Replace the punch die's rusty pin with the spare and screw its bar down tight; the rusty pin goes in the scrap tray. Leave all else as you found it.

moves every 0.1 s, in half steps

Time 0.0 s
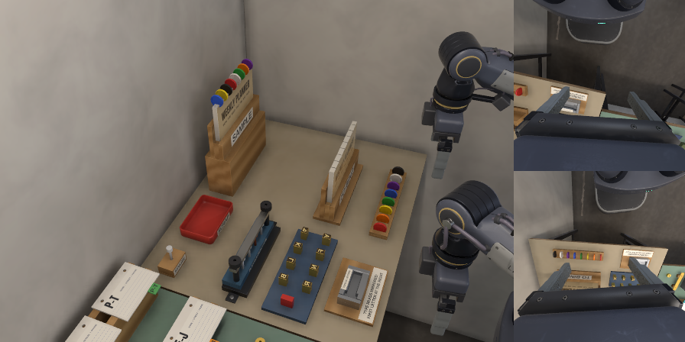C541 R590673460500600500477500403110e661648461 L576695388500600500477500403110e624647326

R502498499 L502500499
hold
R502500499
Re507490502 Le500490500
Re510482502 Le500482497
Re511476504 Le500476497
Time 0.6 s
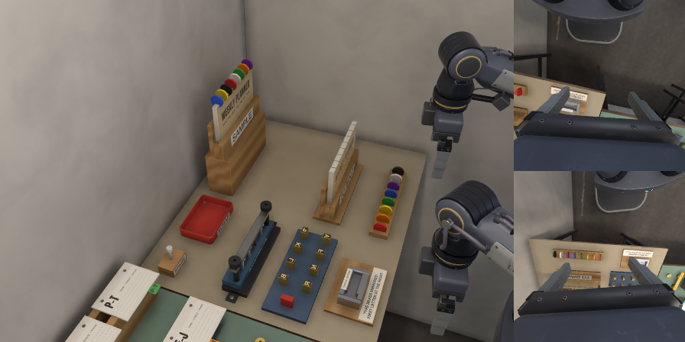C541 R590673460500600500477500403110e662646461 L576695388500600500477500403110e624645326

Re510476502 Le500476497
Re513472503 L502500499e500472497
R502500499e513468503 Le500468497
Re513464503 L502500499e499464498
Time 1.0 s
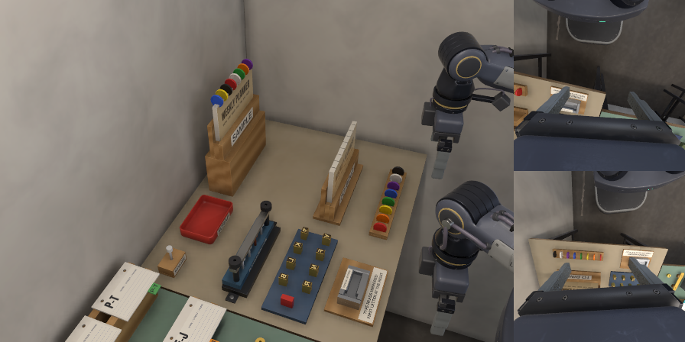C541 R590674460500600500478500403110e664640462 L576695388500600500477500403110e624639326

Re513460503 Le499460498
Re513458503 Le497458500
Re511456504 Le498456501
Re510456502 Le497456503
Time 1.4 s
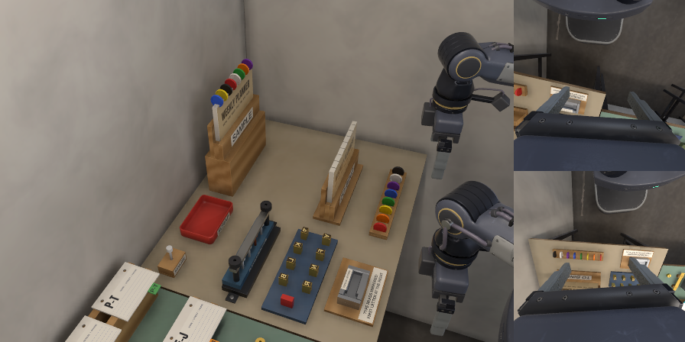C541 R590674460500600500477500403110e666632462 L576695388500600500477500403110e623631326

Re510456502 Le495456504
Re507456502 Le494456502
Re506458501 Le494458505
Re506458501 Le494458505
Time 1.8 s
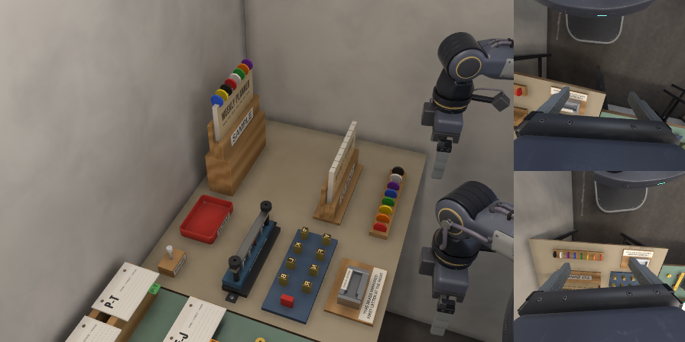C541 R590674460500600500477500403110e668623463 L576695388500600500477500403110e622622326

Re504458502 Le492458506
Re503456500 Le491458508
Re500456500 Le491458508
Re500458500 L502498499e491460508
